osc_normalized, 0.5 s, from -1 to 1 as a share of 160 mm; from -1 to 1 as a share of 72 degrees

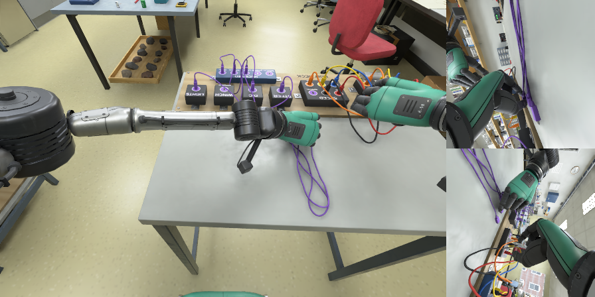R 519 -323 111, 80 -23 -55, 30 95 4, 13, tips 15 27 124, 15 67 125, 7 43 74, -10 40 66, -21 39 59. L 539 -209 17, 74 -39 -55, 45 89 -3, 1, tips 14 -35 124, 16 -59 126, 7 -44 63, -10 -41 57, -22 -42 52. Base. Head 0 40. Camera 163 0 398, 64 0 -77, 0 -100 0

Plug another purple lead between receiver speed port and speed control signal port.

[0.098, 0.165, -0.047, 0.000, 0.000, 0.000, 0.73, 0.000, 0.000, 0.000, 0.000, 0.000, 0.000, 0.000, 0.000, 0.000, 0.000, 0.000, 0.000, 0.000, 0.000, 0.000, 0.009, 0.331, 0.164, 0.000, 0.000, 0.000, 1.00, -0.011, 0.036, 0.010, -0.010, -0.049, 0.027, 0.000, 0.006, 0.013, -0.001, -0.003, 0.005, 0.000, 0.000, 0.000, 0.000, 0.000, 0.000, 0.000, 0.000]
